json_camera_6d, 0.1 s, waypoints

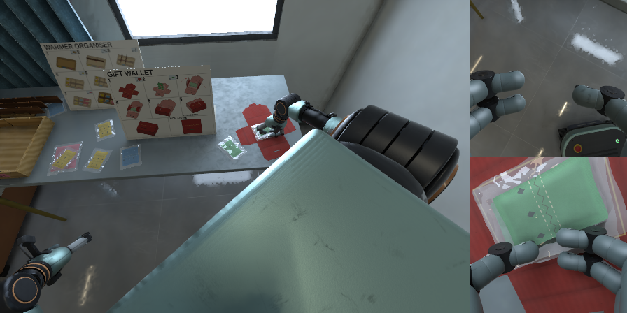R 153 -108 935, -17 33 93, 99 7 16, 15, tips 0 -17 130, 12 14 130, -12 15 131. L -468 249 565, -29 -2 96, 86 -44 26, 40, tips 0 29 130, 12 -28 131, -12 -28 131. Base. Camera 1548, 0 -50 -87
{"right": {"position": [0.153, -0.108, 0.935], "rotation": [0.014, -0.940, 0.341, 0.985, 0.071, 0.156], "gripper": 0.015, "thumb": [0.000, -0.017, 0.130], "index": [0.012, 0.014, 0.130], "middle": [-0.012, 0.015, 0.131]}, "left": {"position": [-0.468, 0.249, 0.565], "rotation": [-0.414, -0.899, -0.144, 0.861, -0.438, 0.257], "gripper": 0.040, "thumb": [0.000, 0.029, 0.130], "index": [0.012, -0.028, 0.131], "middle": [-0.012, -0.028, 0.131]}, "base": [0.000, 0.000, 0.000]}

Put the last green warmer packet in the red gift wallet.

{"right": {"position": [0.149, -0.109, 0.934], "rotation": [0.099, -0.935, 0.340, 0.981, 0.150, 0.126], "gripper": 0.021, "thumb": [0.000, -0.019, 0.129], "index": [0.012, 0.018, 0.131], "middle": [-0.012, 0.019, 0.130]}, "left": {"position": [-0.469, 0.249, 0.565], "rotation": [-0.415, -0.899, -0.144, 0.861, -0.439, 0.257], "gripper": 0.040, "thumb": [0.000, 0.029, 0.130], "index": [0.012, -0.028, 0.131], "middle": [-0.012, -0.028, 0.131]}, "base": [0.000, 0.000, 0.000]}
